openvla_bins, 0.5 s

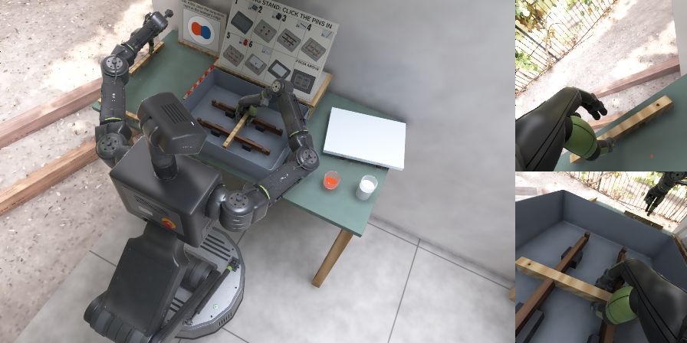R -56 -201 1531, -25 73 64, -87 -45 18, 12, tips 15 33 124, 24 60 125, 7 60 125, -10 43 56, -22 42 51. L -493 -536 1683, -10 52 84, 88 45 -17, 38, tips 15 -20 124, 24 -73 126, 6 -74 125, -10 -40 66, -21 -39 60. Base. Camera 2002, 6 -55 -84

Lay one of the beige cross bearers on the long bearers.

128 128 128 128 128 128 44 127 116 130 129 135 129 128 134 129 128 128 128 128 128 128 126 143 146 129 126 127 101 128 128 128 128 128 128 128 128 128 128 128 128 128 128 128 128 128 128
